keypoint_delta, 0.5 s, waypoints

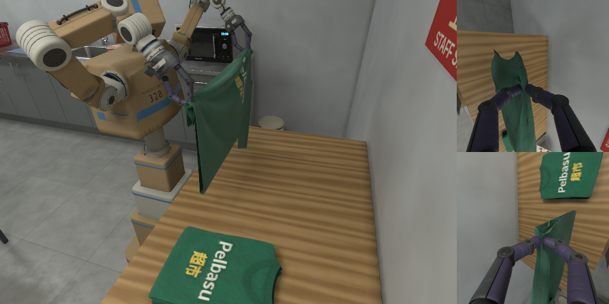R -120 329 770, 58 79 -20, -74 62 26, 1, tips 0 6 143, 0 24 144. L 84 329 1344, 58 79 -20, 74 -61 -27, 1, tips 0 -6 143, 0 -24 145. Base. Camera 845, -2 56 83, 100 4 0

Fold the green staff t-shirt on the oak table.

R495499502497501500504496498t500521484i500465483 L494499503498501500505495498t500479484i500537481 B409500500
